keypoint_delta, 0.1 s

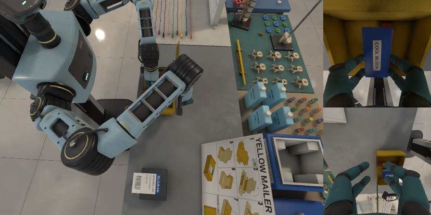R 53 574 284, -3 99 14, -100 -3 6, 32, tips 19 -24 131, 19 24 131, -19 24 131, -19 -24 131. L -49 724 445, 0 100 0, -6 0 -100, 50, tips 19 33 131, 19 -34 131, -19 -34 131, -19 33 131. Base. Camera 825, -1 92 40, 100 1 0

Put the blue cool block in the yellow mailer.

R500500500496500500505500500t500500500i500500500m500500500r500500500 L506546498502499515500499485t500491498i500514497m500514497r500487497 B500500500
